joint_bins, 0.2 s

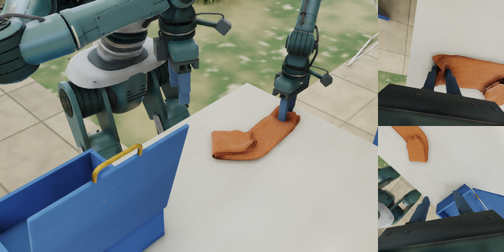R joints 92 37 -79 118 -83 99 14, 373 -112 261, 1 1 -100, 93 -38 0, 57. L joints 87 62 -124 116 74 -53 68, 355 268 15, 1 -10 -100, 18 -98 10, 22. Torso joints 427. Base. Camera 996 -594 768, -62 50 -61, 63 78 0

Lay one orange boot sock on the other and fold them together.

128 128 128 128 128 128 128 133 127 126 128 129 125 128 132 34 128 128 128 128
